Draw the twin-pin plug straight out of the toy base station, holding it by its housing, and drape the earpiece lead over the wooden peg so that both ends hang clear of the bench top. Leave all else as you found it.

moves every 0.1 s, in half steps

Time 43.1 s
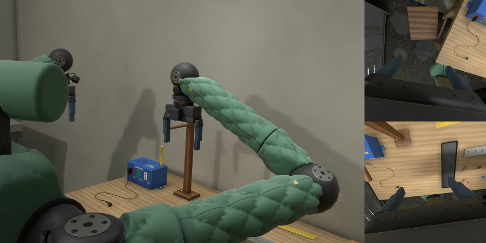C512 R503584550500600500580500439110e581583467 L389581615500600500580500439110e281581579

R501498496 L501496496500500500487
R512498489e505492488 L517508496503500497500
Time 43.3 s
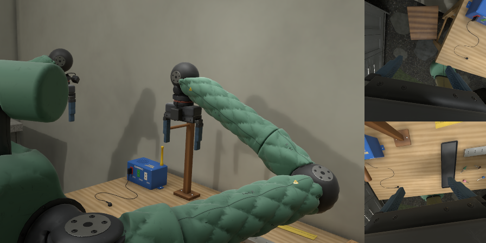C512 R503584550500600500580500439110e581583467 L389581615500600500580500439110e281581579

R527498477e518478463 L543526492509502494469
R545496464e528460436 L569544487512504491500
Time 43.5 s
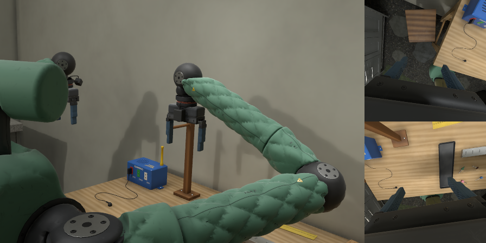C512 R507584547500600500579500439110e583580463 L395585614503600504579500439079e282581580

R555496456e531446416 L587556485514504488473
R562496450e531444406 L593560486515504486500
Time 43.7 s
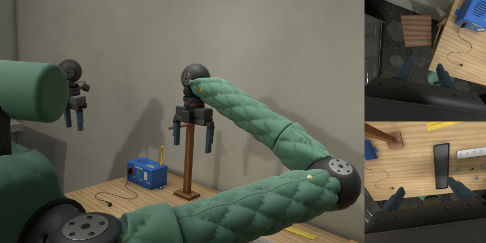C512 R513584542500600500580500439110e586574453 L404592613507599509578500438060e285581581

R565496447e527446401 L594562488517504486482
R569496444e520440396 L592562488517504486500
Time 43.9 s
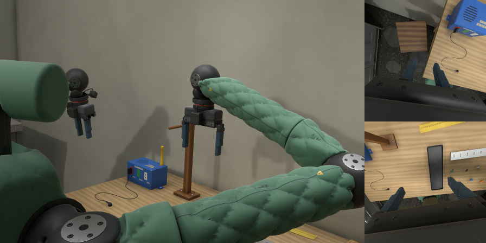C512 R520584537500600500580500440110e589568442 L414598612512598514577500437042e288582584

R574496441e516438387 L592564490517506486490
R580494438e513456392 L593566492517506484500
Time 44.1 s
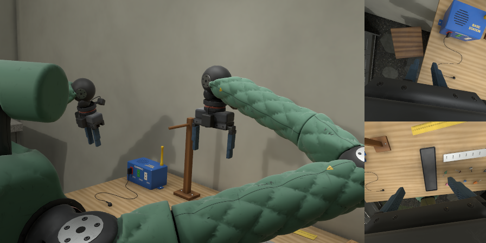C512 R528584531500600500580500439110e591561429 L424606611517596520576500435032e292583587

R579496436e515494408 L591564494517504484500
R581498435e517522418 L586564500515504486500
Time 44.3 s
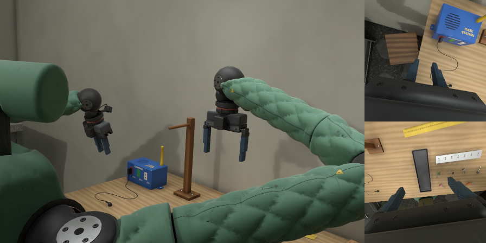C512 R536584524500600500580500439110e592559418 L433613611523594525575500434032e296584589

R581498437e515528424 L581560501515504486500
R580498438e511526425 L567554504514504488500
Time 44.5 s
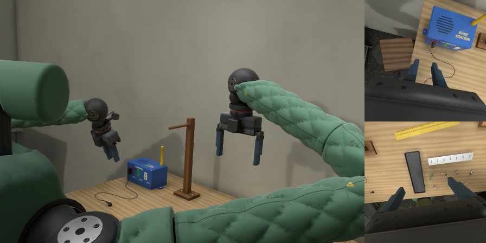C512 R545584518500600500580500439110e594562409 L441620611527592530574500433032e300585592

R576498438e507522428 L551544506510504491500
R574496441 L535534510508502492500
